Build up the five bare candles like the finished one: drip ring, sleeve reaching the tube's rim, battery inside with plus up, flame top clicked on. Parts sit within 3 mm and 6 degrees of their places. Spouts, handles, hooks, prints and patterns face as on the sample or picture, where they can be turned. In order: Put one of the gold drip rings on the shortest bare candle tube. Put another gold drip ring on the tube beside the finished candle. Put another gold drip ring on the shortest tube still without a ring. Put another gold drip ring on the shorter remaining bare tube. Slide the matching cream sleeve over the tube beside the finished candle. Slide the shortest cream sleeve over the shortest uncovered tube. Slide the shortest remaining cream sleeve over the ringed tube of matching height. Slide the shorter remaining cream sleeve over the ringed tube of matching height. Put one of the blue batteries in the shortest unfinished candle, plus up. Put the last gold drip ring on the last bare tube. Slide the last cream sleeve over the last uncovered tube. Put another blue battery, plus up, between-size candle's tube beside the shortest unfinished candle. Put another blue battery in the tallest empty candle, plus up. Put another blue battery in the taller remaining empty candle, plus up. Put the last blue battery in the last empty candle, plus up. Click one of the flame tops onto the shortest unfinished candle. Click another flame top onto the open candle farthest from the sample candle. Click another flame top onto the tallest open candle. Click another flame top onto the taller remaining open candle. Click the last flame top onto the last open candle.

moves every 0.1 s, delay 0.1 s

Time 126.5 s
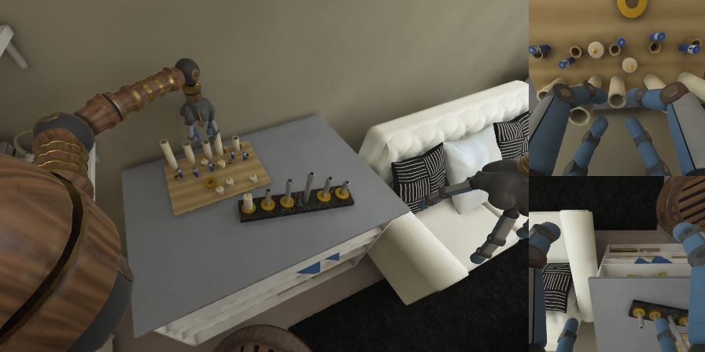C550 R627633327501600501407501538196t500390679i609500679m500609679r391500679e667552230 L433670447500600500458500409046t500533679i532500679m500467678r468500679e383592355 E522550

L501524499500498500500
L500524499t500497500i498500500m500502500r502500500
L500519498t500495500i495500500m500504500r504500500
L500511499t500495500r505500500
L500504499t500495500i495500500m500504500r505500500
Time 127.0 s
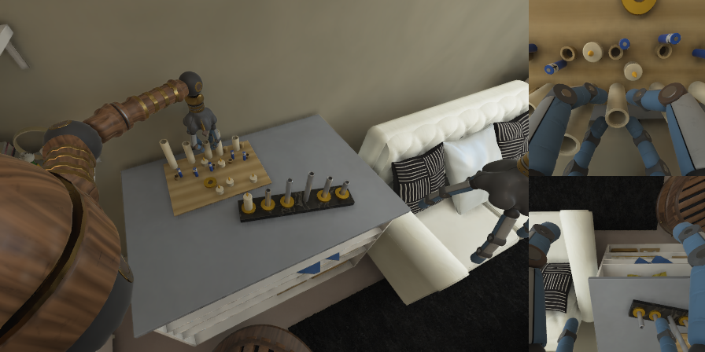C550 R627633327501600501407501538196t500390679i609500679m500609679r391500679e667552230 L433682447500600500460500408040t500529679i530500679m500470679r470500679e385598354 E522550

Lt500495500i495500500m500504500r505500500
Lt500495500i495500500m500504500r505500500
Lt500495500i495500500m500505500r505500500
Lt500500499i495500500m500505500r505500500
Lt500501500i500500499m500505500r501500500
